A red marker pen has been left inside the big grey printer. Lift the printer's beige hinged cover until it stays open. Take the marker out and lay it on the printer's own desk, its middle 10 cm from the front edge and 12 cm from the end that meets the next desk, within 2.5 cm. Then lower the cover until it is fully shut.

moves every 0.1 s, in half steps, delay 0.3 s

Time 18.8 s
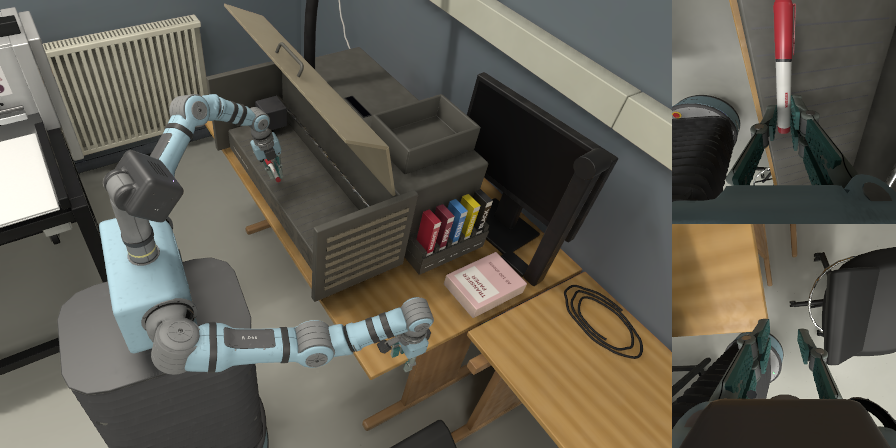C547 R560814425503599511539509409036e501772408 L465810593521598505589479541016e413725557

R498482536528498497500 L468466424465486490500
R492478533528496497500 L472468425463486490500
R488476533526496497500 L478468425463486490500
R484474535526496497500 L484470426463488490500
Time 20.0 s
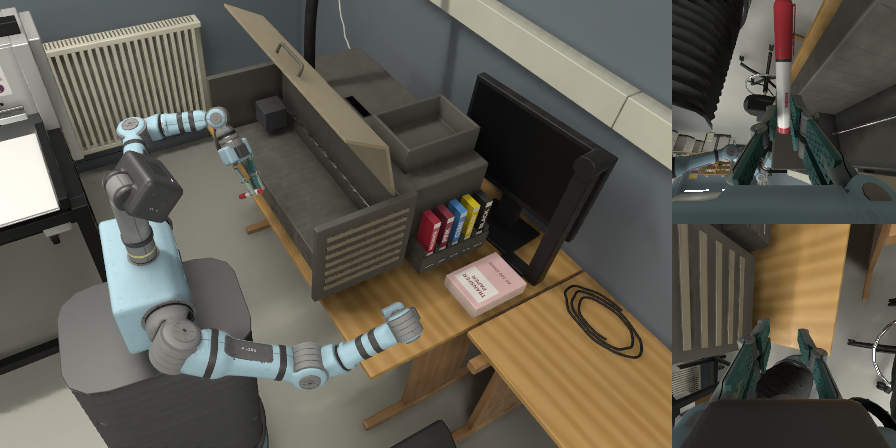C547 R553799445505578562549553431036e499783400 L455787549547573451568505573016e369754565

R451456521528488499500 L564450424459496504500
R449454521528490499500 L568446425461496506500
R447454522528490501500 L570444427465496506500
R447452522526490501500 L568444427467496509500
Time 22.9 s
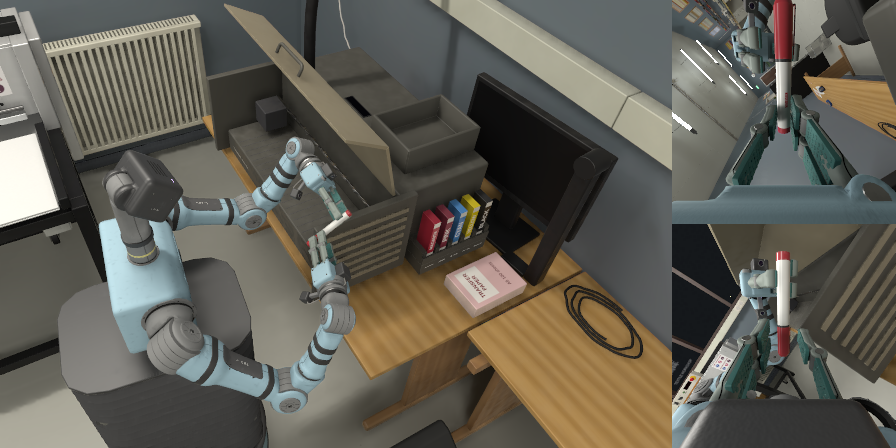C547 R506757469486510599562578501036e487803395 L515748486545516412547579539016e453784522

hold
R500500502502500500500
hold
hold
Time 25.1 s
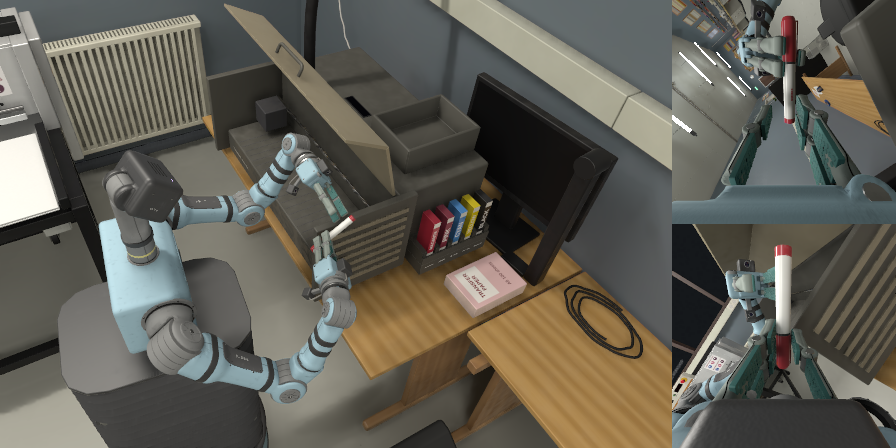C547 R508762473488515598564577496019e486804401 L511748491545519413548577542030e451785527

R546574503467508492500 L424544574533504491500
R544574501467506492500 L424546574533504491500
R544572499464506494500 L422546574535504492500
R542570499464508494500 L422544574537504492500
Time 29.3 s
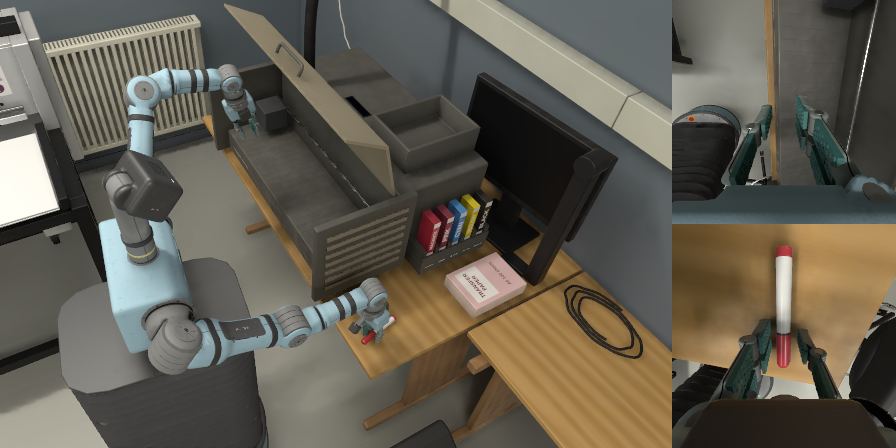C547 R546848464510599509567500426036e487789430 L446770595514596524585476547030e386710551

hold
hold
hold
R500496500 L500494500
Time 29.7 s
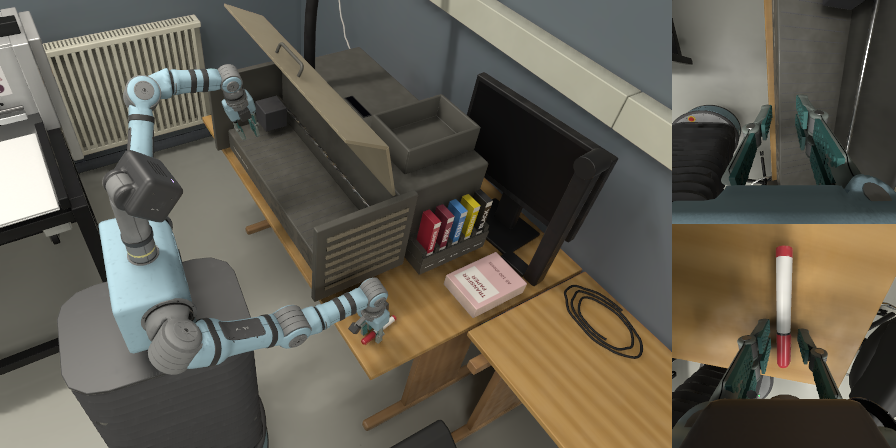C547 R546849464510599509567500426036e487789430 L446770595514596524585476547030e386710551

R500488500e500486500 L500486500e500486500
R500476500e500472500 L500474500e500474502
R500464500e500462500 L500466500e498464502
R500458498e500460500 L498458498e500460500
R500452498e500460500 L500452498e500456498
R500450500e500458500 L500450500e502454498
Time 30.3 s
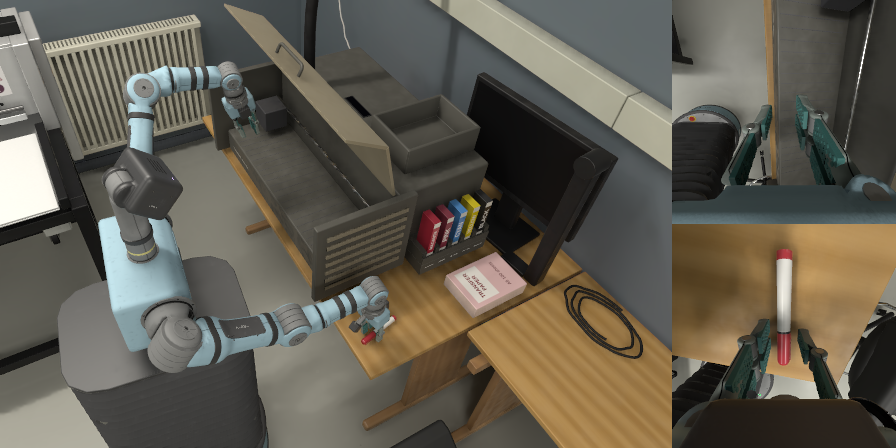C547 R546846464510599509567500426036e487787430 L446767595514596524585476547030e386707551

R500452500e500456500 L500452500e500456498
R500456500e500458500 L500456500e500456500
R500458500e500460500 L500458500e500458500
R500460500e500460500 L500458500e500458500
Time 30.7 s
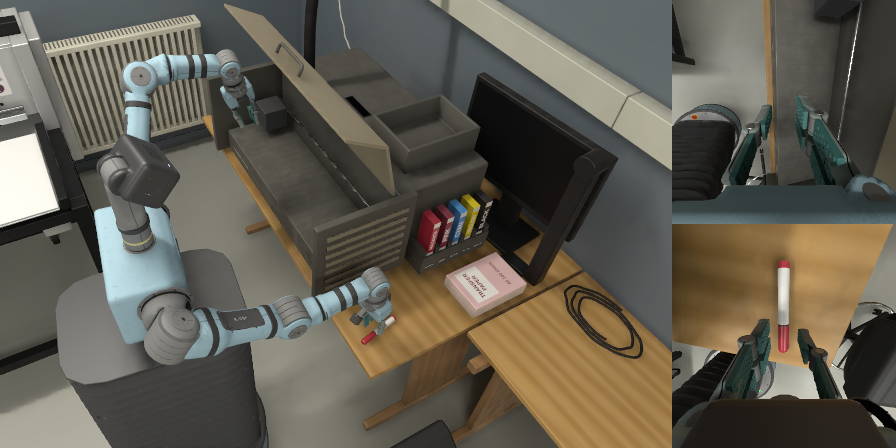C547 R546836464510599509567500426036e487778430 L446757595514596524585476547030e387698551

R500462500e500460500 L500462500e498460502
R500458498e500460500 L500460500e500460502
R500456498e500458500 L500458500e500458500
R498460500e500458500 L500458498e498458500
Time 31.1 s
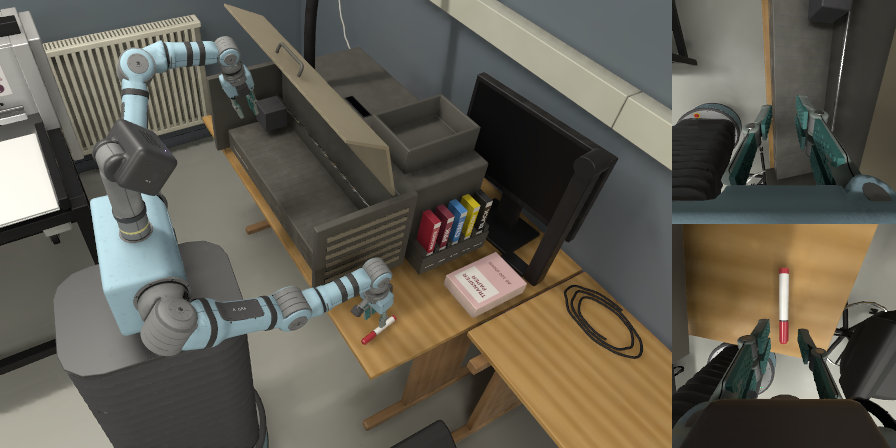C547 R546827464510599509567500426036e487769430 L446748595514596524585476547030e387689550

R498458500e500458500 L500458498e498458500
R500458500e500458500 L500458500e498458502
R500460500e500458500 L500458500e500458502
R500458500e500458500 L500458500e500458500
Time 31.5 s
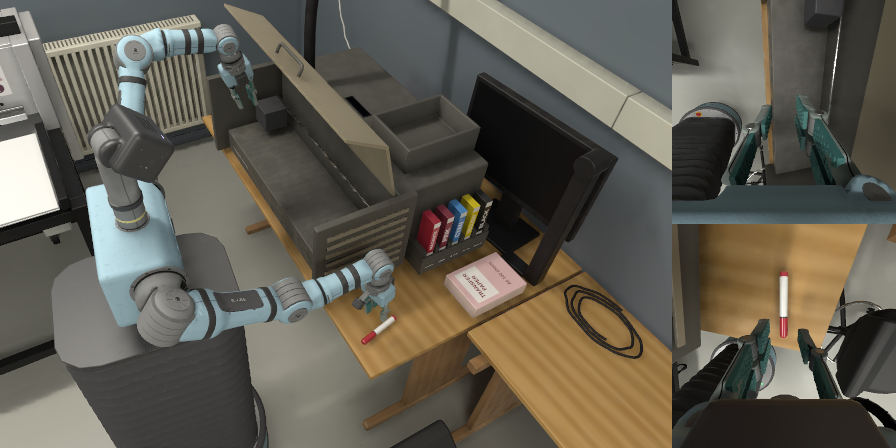C547 R546819464510599509567500426036e487761430 L446740595514596524585476547030e387681550

R500458500e500458500 L500458500e498458500
R500458498e500458500 L498458500e498458500
R500458498e500458500 L498458498e498458500
R500460500e500458500 L500460498e500458502
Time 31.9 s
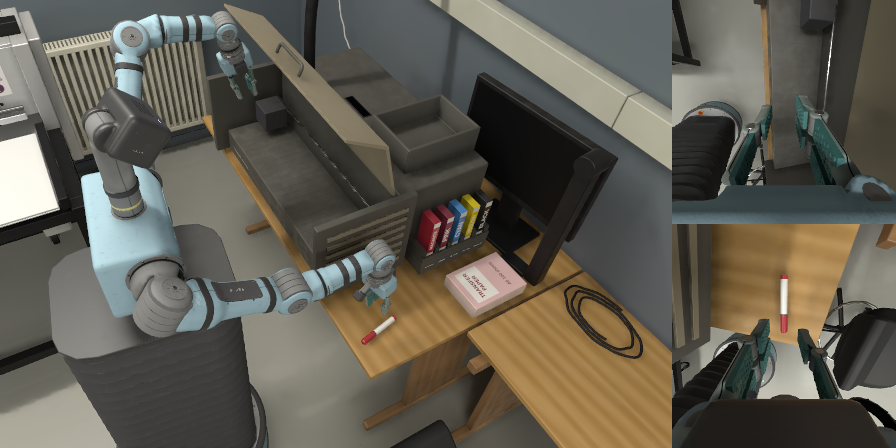C547 R546810464510599509567500426036e487752430 L446731595514596524585476547030e387672550

R500458500e500458500 L500458500e500458500
R500458500e500458500 L500458500e500458500
R498460500e500460500 L500460500e500458500
R498460500e500458500 L500460500e500458502
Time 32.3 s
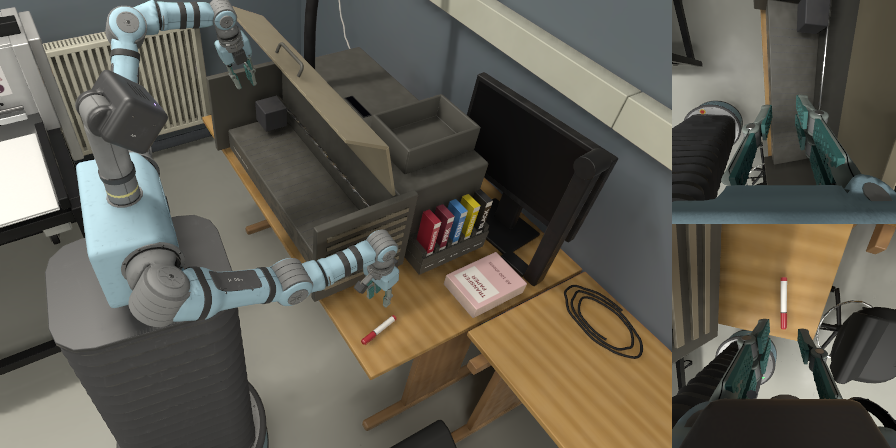C547 R546801464510599509567500426036e487743430 L446722595514596524585476547030e387663550

R500458500e500458500 L500458500e500458502
R500458498e500458500 L500458498e498458500
R500468498e500458500 L500468498e498462504
R500478500e500464500 L500478500e497470506
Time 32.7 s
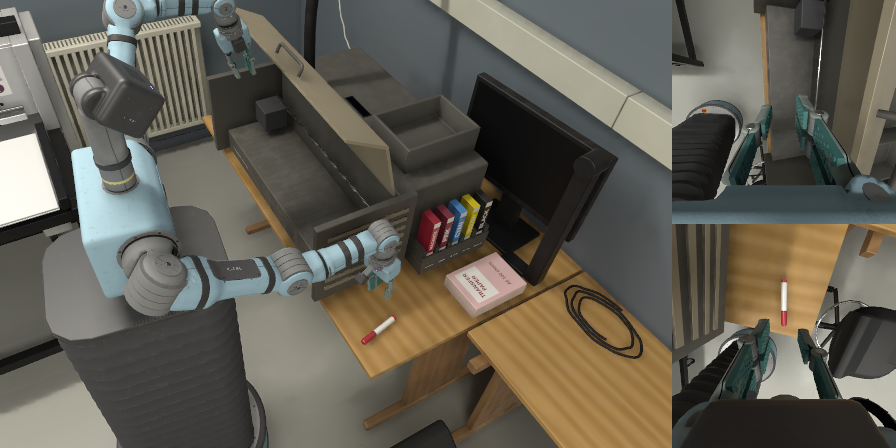C547 R546793464510599509567500426036e487735430 L446714595514596524585476547030e387655551

R500488500e500478500 L500486500e498482504
R500496500
hold
hold
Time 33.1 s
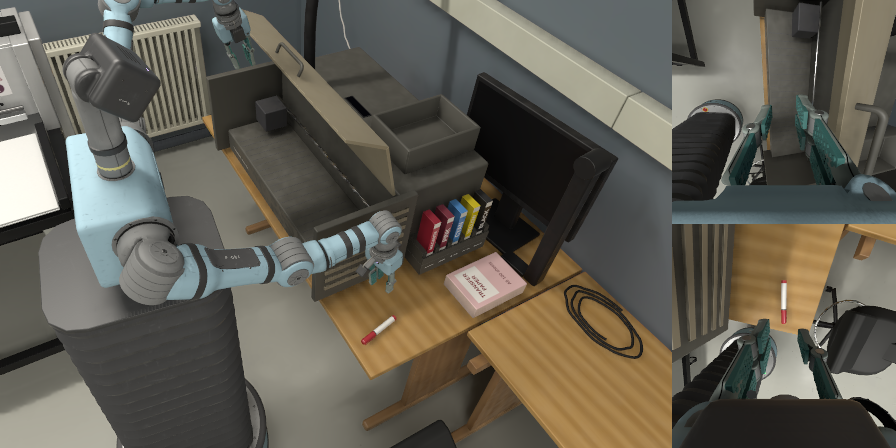C547 R546786464510599509567500426036e487726430 L446707595514596524585476547030e386647551

hold
hold
L506490501500500496500
L514480501501502492500
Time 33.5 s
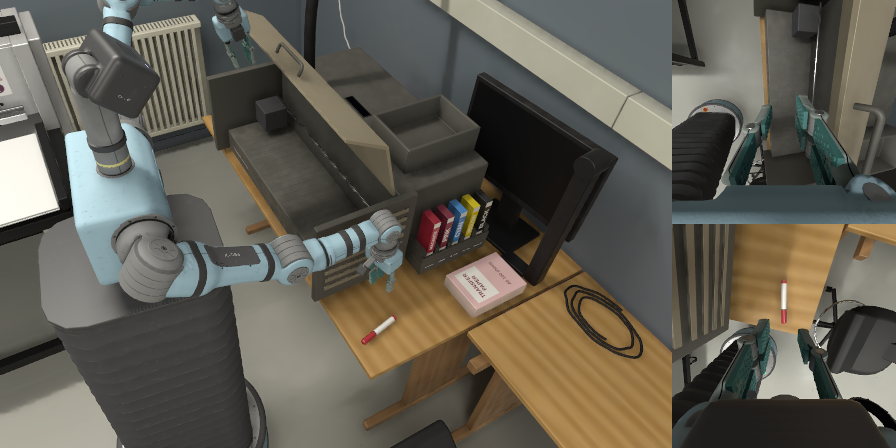C547 R546785464510599509567500426036e487725430 L446706595514596524585476547030e386646551

L528466503501502486500
L544452507502504480500
L565444511503506472500
L583446517503506468500
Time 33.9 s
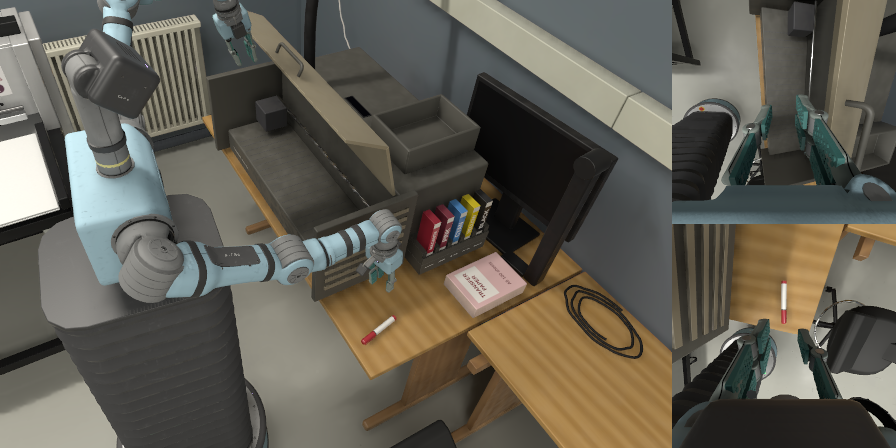C547 R546785464510599509567500426036e487725430 L448704596518595524584473547030e387646551

L592468520503504470500
L590498522503504476500
L570522520
L549532515498500496500
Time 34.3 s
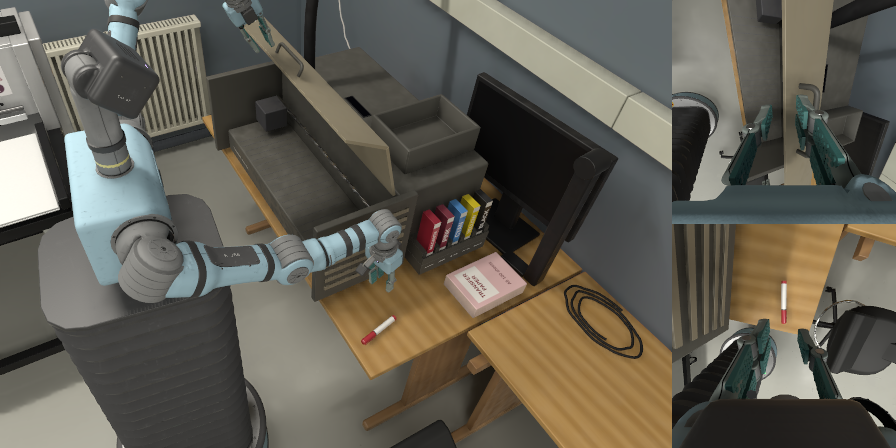C547 R546785464510599509567500426036e487725430 L462693598535590525579457544030e392643548

L527530511498500500500
L513522505498500500500
L506514503
L504506500500500500500
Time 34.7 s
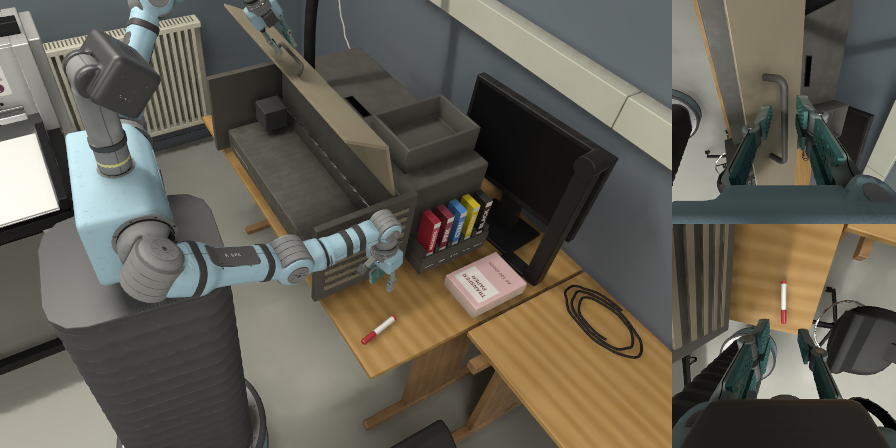C547 R546785464510599509567500426036e487725430 L476698601541588524577453543030e405645548

L502502500
hold
hold
L500500500500500500470
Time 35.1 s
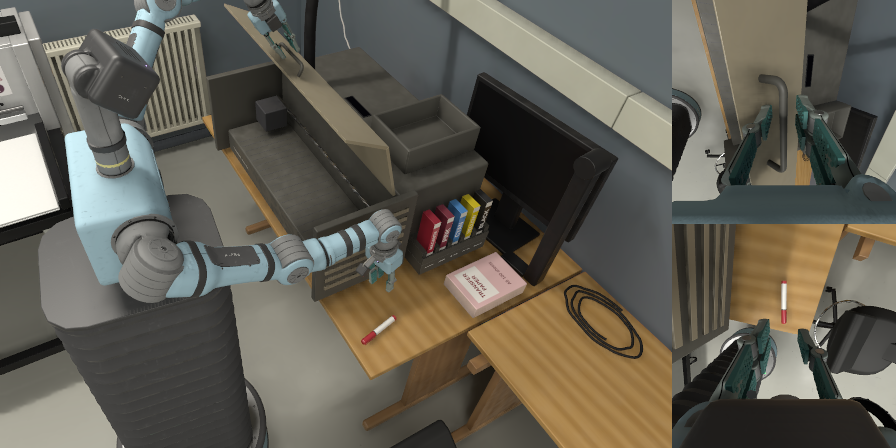C547 R546785464510599509567500426036e487725430 L477701602541588523577453543030e409647549

hold
hold
hold
hold
hold
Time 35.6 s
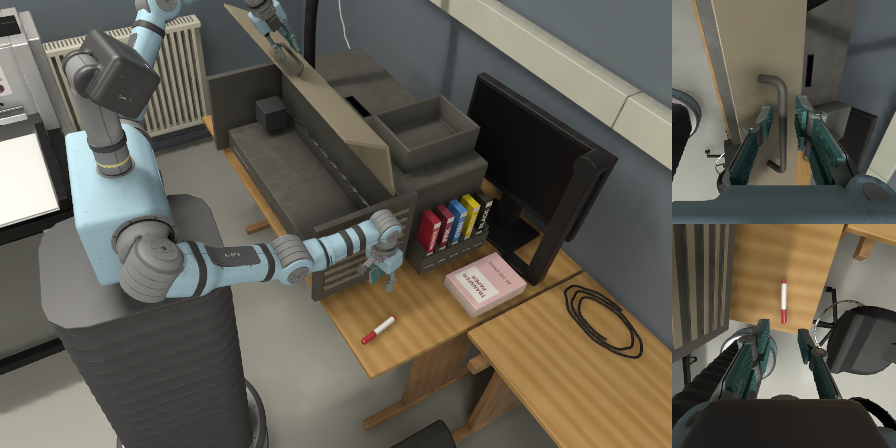C547 R546785464510599509567500426036e487725430 L477701602541588523577453543022e409647549

L496500498
L489506493498500502500
L475514485495500506500
L458526475493500509500
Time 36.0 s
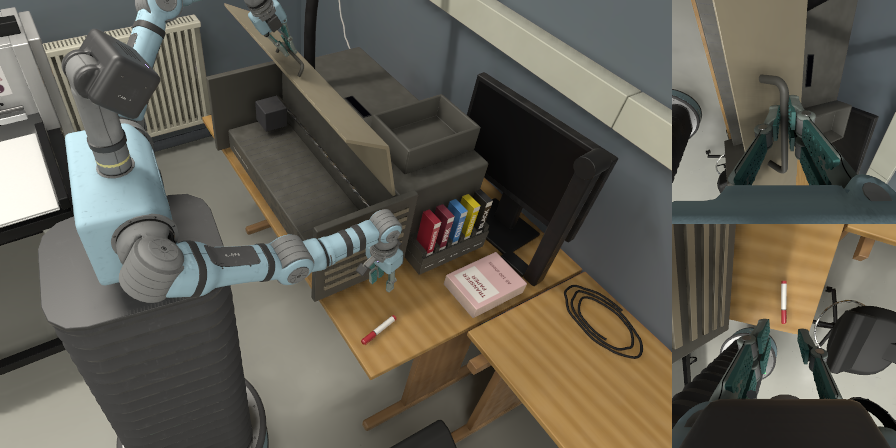C547 R546785464510599509567500426036e487725430 L477701602541588523577453543009e409647549

L445540468491498511500
L434552463491498513500
L430564460488500515500
L430572460486500515500
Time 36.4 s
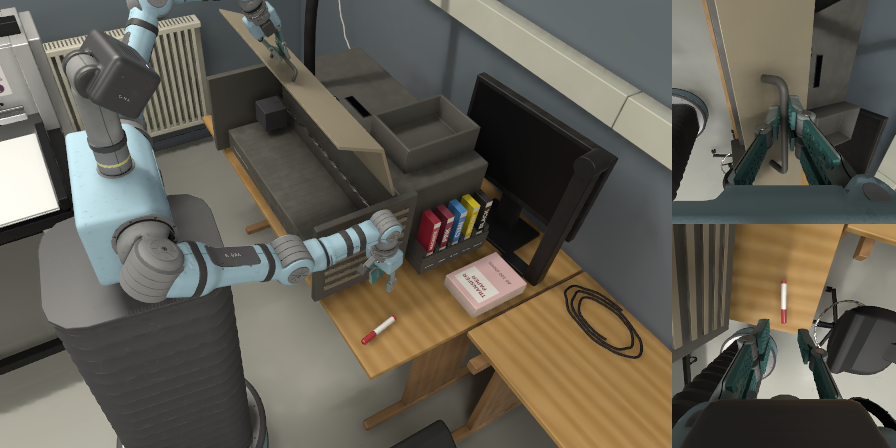C547 R546785464510599509567500426036e487725430 L470706598536591522579458544009e401646550

L436576463488500515500
L439582465491500513500
L445586468491500513500
L451588473491500511500
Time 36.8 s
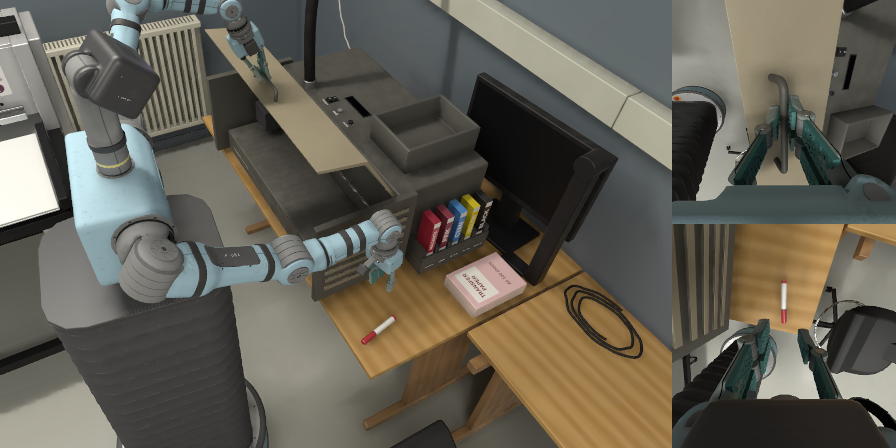C547 R546785464510599509567500426036e487725430 L458718591529594518582466545009e391649554

L454594475493500509500
L462596478493500507500
L468598480
L473598485
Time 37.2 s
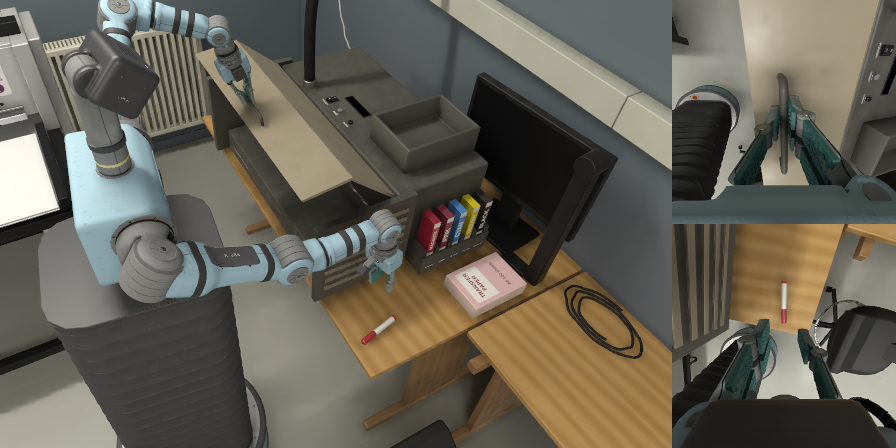C547 R546785464510599509567500426036e487725430 L447735585523596514584473547009e380662560

L479602488500500500500e469622507
L485602492500500498500e472618497
L492602495503500494500e477622487
L498602500503500492500
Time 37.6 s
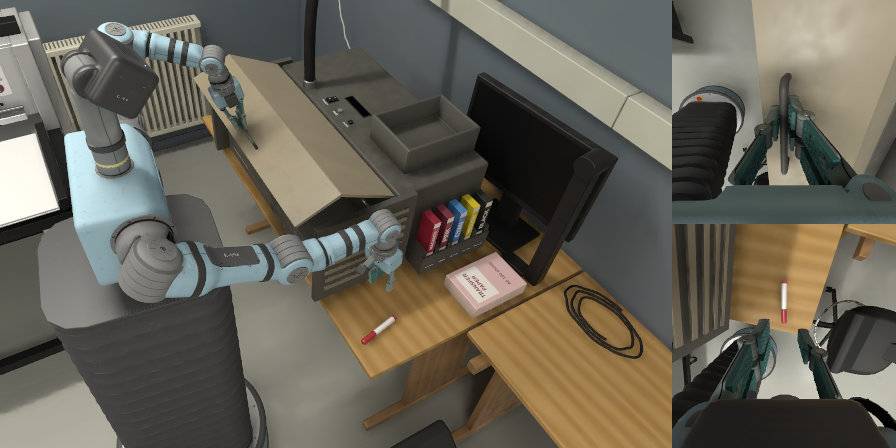C547 R546785464510599509567500426036e487725430 L441755582521597512585475547009e372682565

L506602505505500488500
L511602507505500487500
L517594510507500487500
L521584512507500487500
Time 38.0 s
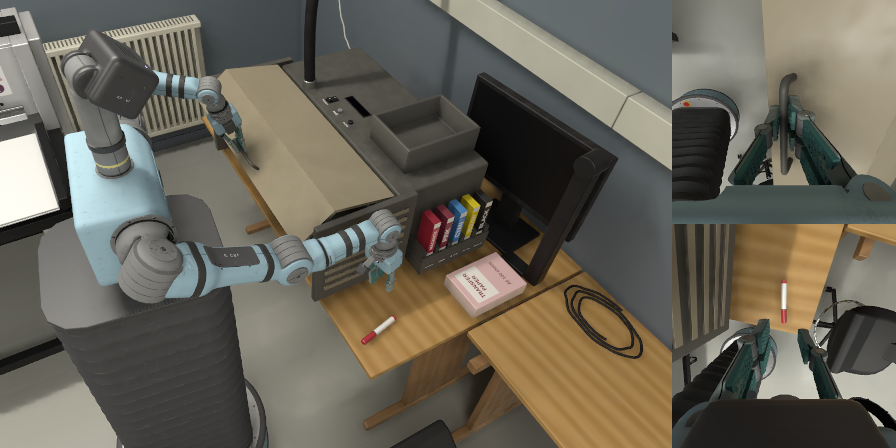C547 R546785464510599509567500426036e487726430 L440777581527595516583469546009e367708563

L519568512505502488500
L515548510505500492500
L511530507505500494500
L508520505
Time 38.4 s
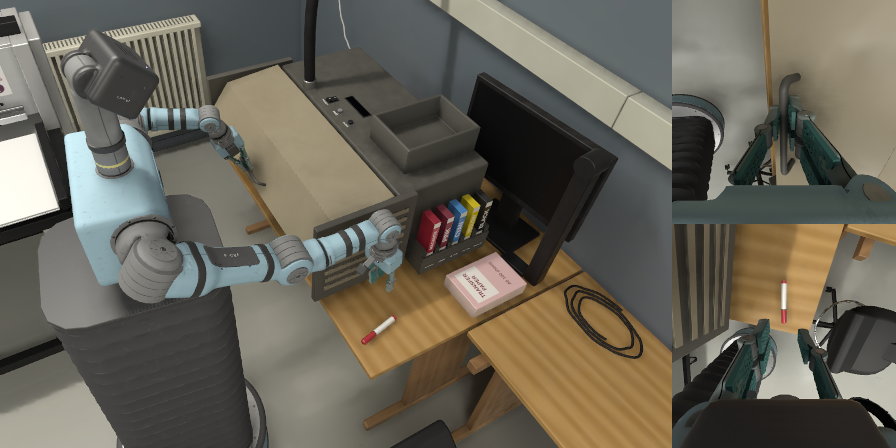C547 R546785464510599509567500426036e487725430 L444796583537590521579457544009e367732553

L506514505502500498500
L506512505
L504510502502500498500
L504508502
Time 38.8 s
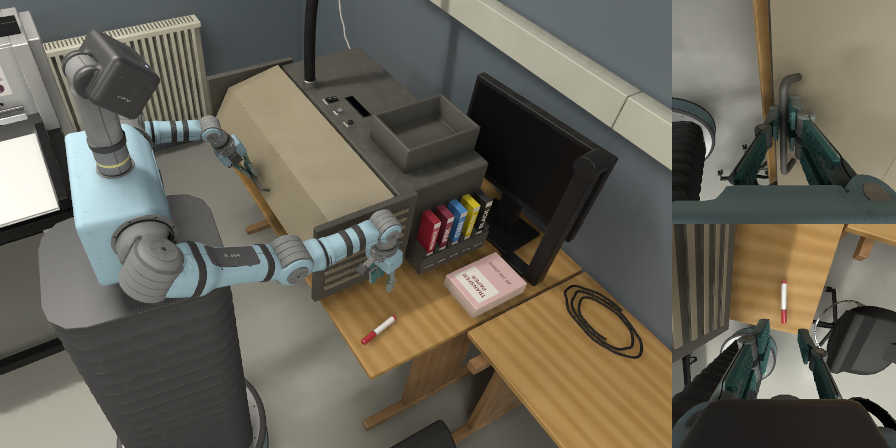C547 R546785464510599509567500426036e487725430 L446802585541588523577453543009e369739548

L504504502
L502502502
hold
hold
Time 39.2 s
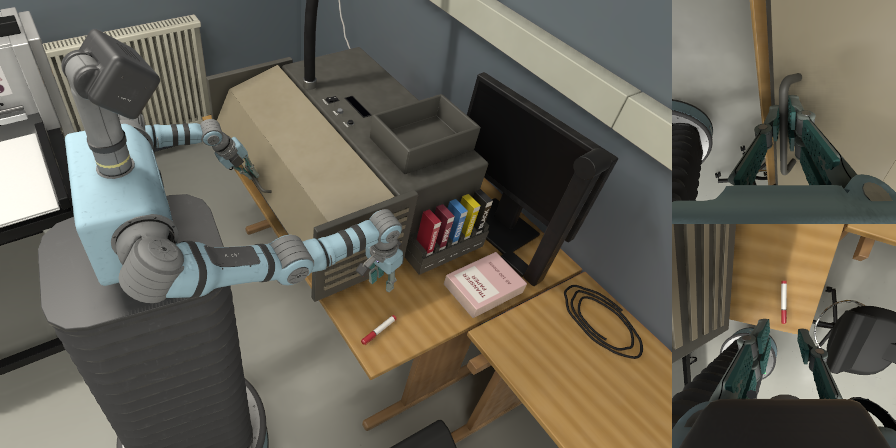C547 R546785464510599509567500426036e487725430 L447804585542587524576451543009e369741546

L500500502500500500525
hold
hold
hold
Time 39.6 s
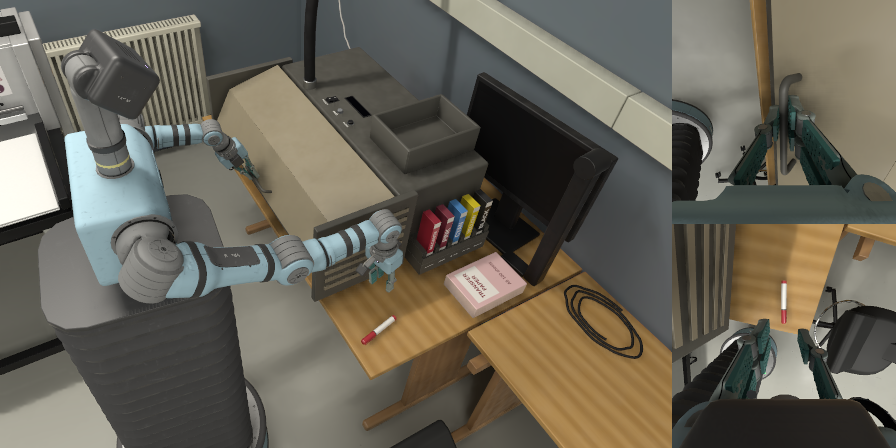C547 R546785464510599509567500426036e487725430 L447805585542587524576452543009e370742546

L498498498
L496488496
L491476493500500502500
L479452490
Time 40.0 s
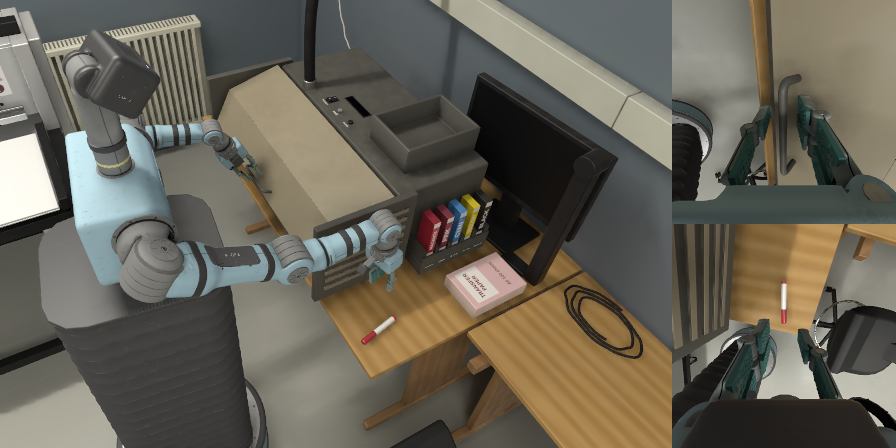C547 R546785464510599509567500426036e487725430 L447805586542587524576451543034e370742546

L471434487498500504500
L470432483495500506500
L474442483
L483462488498502504500
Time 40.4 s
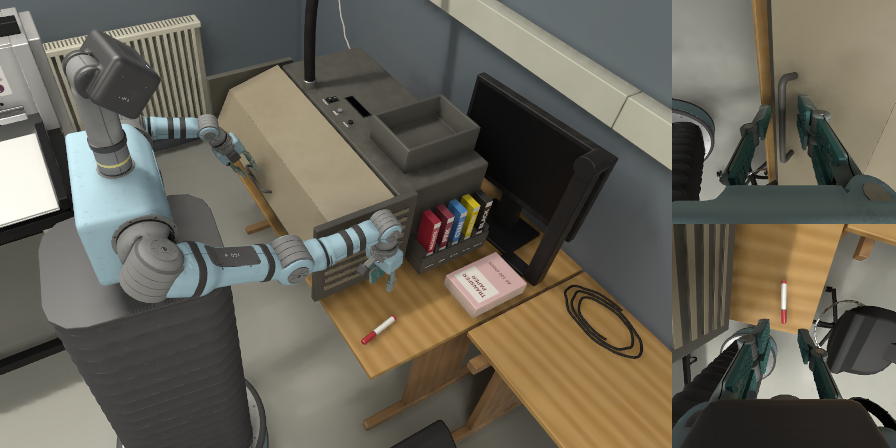C547 R546785464510599509567500426036e487725430 L444798584541588524577452543034e366736549

L493478491
L496490496
hold
L498498500498500500500
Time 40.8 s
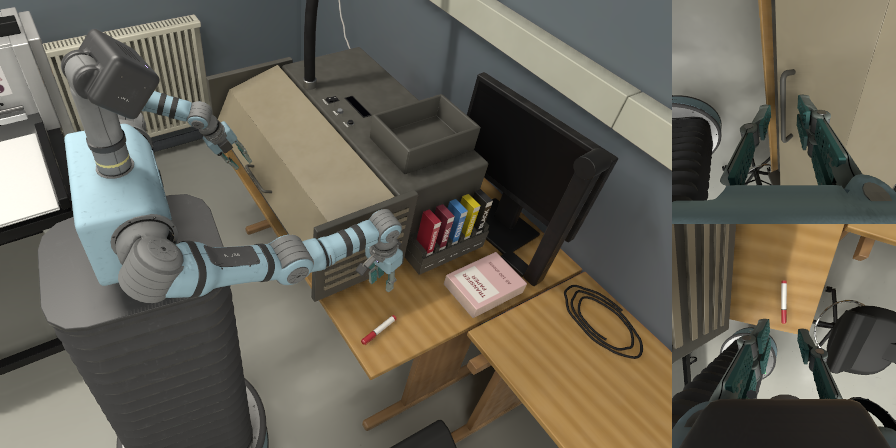C547 R546785464510599509567500426036e487725430 L440787581539589523578455543034e362714559

hold
L500500500
hold
hold
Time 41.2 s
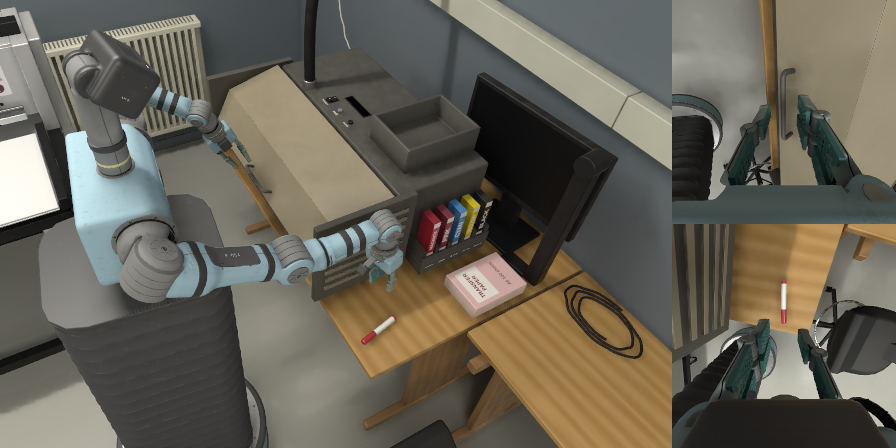C547 R546785464510599509567500426036e487725430 L439786581539589522578455544034e363709561

hold
hold
hold
hold
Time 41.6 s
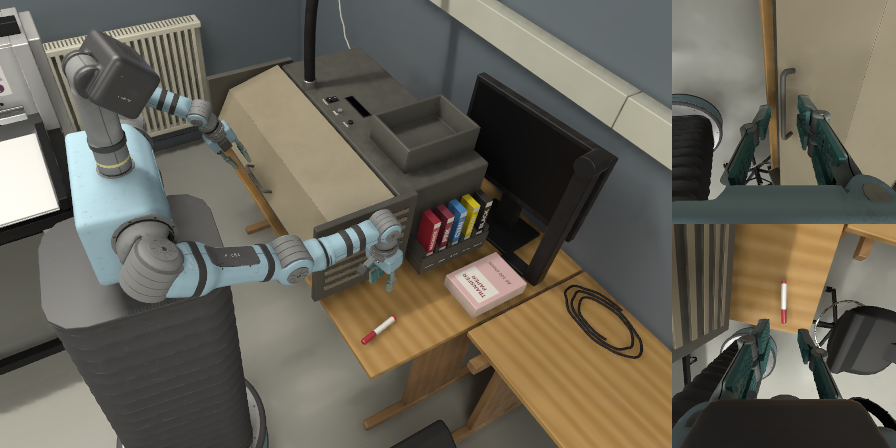C547 R546785464510599509567500426036e487725430 L440787581539589522578455544034e363709561

hold
hold
hold
hold
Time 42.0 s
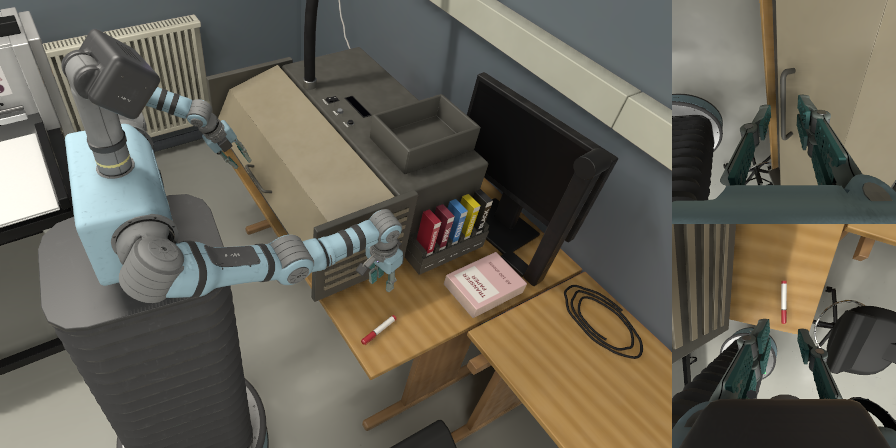C547 R546785464510599509567500426036e487725430 L439787581539589522578455544034e363709561

hold
hold
hold
hold
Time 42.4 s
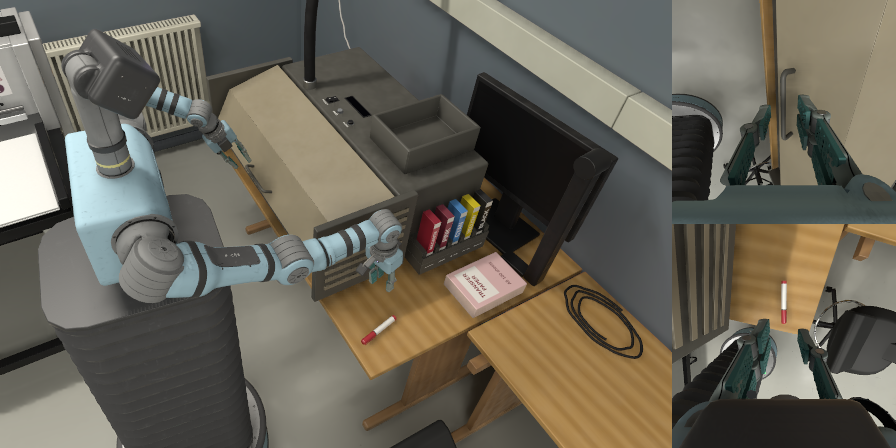C547 R546785464510599509567500426036e487725430 L439787581539589522578455544034e363709561

done
